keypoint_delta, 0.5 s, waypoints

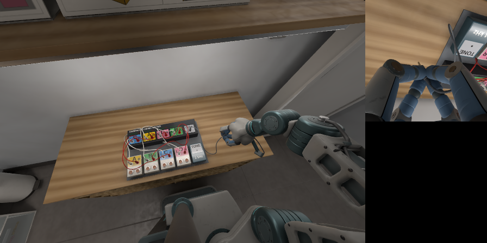R 212 543 237, -25 94 25, -91 -31 27, 5, tips 0 -12 156, 11 0 158, 0 12 157, -11 0 158. Base. Head 78 60. Camera 696, 0 87 50, 100 0 0

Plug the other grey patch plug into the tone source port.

R410501453463485520483481530t500528480i456500460m500457462r544500460 B500500500
